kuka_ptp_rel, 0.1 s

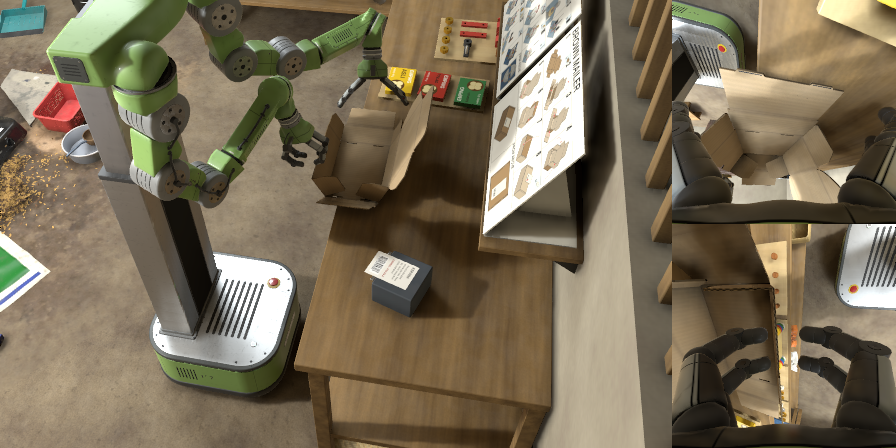R joints -64 -12 39 88 111 136 6, 321 134 877, 32 0 -95, -95 -1 -32, 30, tips 18 -23 131, 18 23 131, -18 23 131, -18 -23 131. L joints 47 10 43 41 150 143 -85, 444 437 839, 10 -49 -87, 98 21 0, 126, tips 18 101 127, 18 -103 129, -18 -102 129, -18 102 129. Torso joints 723. Base. Camera 740 -1252 2286, -16 63 -76, 98 21 -4

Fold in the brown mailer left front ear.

R: PTP_REL {A1 0.79, A2 0.88, A3 -1.60, A4 -0.43, A5 1.91, A6 -2.15, A7 1.09}
R: GRIP(25.0)
R: SET_thumb({thumb_x 0.0, thumb_y 0.3, thumb_z 1.0})
R: SET_index({index_x 0.0, index_y 2.8, index_z 2.0})
R: SET_middle({middle_x 0.0, middle_y 1.7, middle_z 2.0})
R: SET_ring({ring_x 0.0, ring_y -1.7, ring_z 2.0})
L: PTP_REL {A1 0.02, A2 -0.07, A3 0.07, A4 0.03, A5 -0.03, A6 0.05, A7 -0.04}
